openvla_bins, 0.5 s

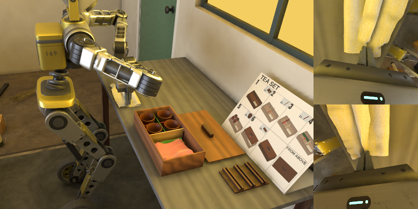R -143 -13 1459, -7 84 53, 94 -12 32, 2. L -205 -117 1618, -7 84 53, -94 12 -32, 2. Base. Camera 803, 7 -84 -53

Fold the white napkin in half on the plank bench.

129 128 128 128 128 128 0 128 128 128 128 128 128 8 128 128 128
